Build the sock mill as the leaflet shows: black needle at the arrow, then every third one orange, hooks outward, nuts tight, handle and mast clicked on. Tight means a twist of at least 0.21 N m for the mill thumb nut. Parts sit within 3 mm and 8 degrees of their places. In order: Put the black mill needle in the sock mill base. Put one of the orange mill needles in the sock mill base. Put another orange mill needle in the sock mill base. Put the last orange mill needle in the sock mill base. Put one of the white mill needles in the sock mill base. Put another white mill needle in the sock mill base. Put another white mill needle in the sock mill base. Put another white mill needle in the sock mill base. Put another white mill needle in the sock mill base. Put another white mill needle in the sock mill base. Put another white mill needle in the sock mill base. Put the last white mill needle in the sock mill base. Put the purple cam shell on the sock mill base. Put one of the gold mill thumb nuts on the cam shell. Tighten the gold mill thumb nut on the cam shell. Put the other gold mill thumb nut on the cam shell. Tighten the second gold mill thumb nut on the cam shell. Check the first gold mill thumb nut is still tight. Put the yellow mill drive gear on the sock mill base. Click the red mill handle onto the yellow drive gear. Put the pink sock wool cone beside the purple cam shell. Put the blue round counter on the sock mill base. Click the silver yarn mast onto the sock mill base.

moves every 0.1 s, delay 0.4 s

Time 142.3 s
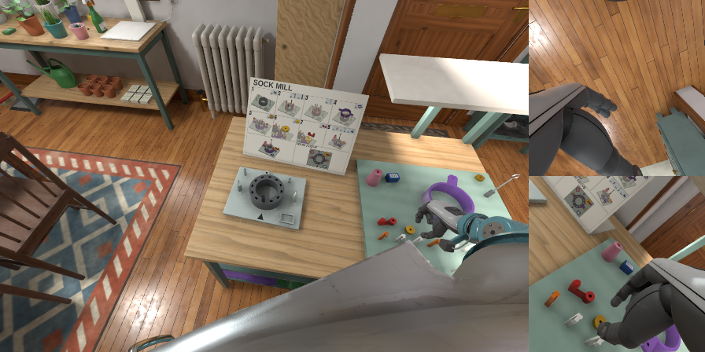C554 R614651317499600500506500600015t515525624i515568625m507543574e594595225 L439696133516524404518404478096t515512623i521394624m504394625e445591162 E479554

R508502498
hold
R500500500
hold
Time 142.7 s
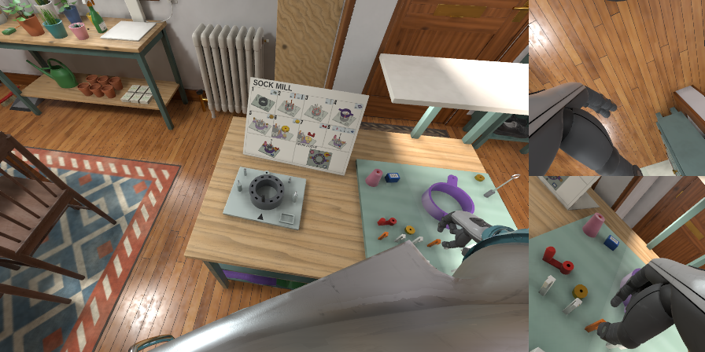C554 R630655313500600500514500599015t515525624i515568625m507543574e598593226 L439696133516524404518404478096t515512623i521394624m504394625e445591162 E479554

R500504500499501500500
R499509501
R499513501499501500500
R500514501
R500513500
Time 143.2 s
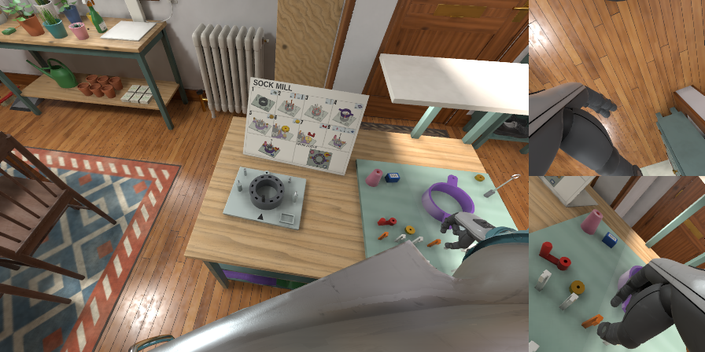C554 R631656313500600500514500599015t515525624i515568625m507543574e599592227 L439696133516524404518404478096t515512623i521394624m504394625e446591162 E479554

R500511500
R500507500
R500503500
hold
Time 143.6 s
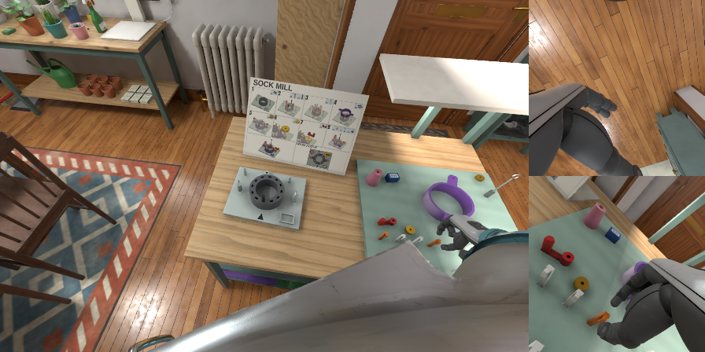C554 R631661313500600499516501599015t515525624i515568625m507543574e598594228 L439696133516524404518404478096t515512623i521394624m504394625e446591162 E479554

hold
hold
Rt500504500i500495500
hold
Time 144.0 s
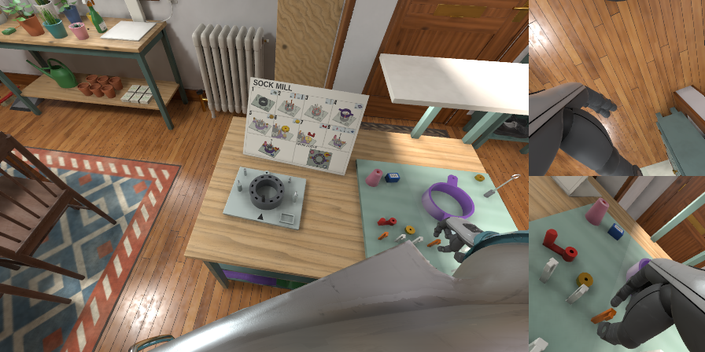C554 R631664313500600499515501599015t515525624i515568625m507543574e597594229 L439696133516524404518404478096t515512623i521394624m504394625e445591162 E479554

Rt500504500i500495500
Rt500504500i500494500
Ri500495500
Rt500503500i501494500
Rt500504500i501494500
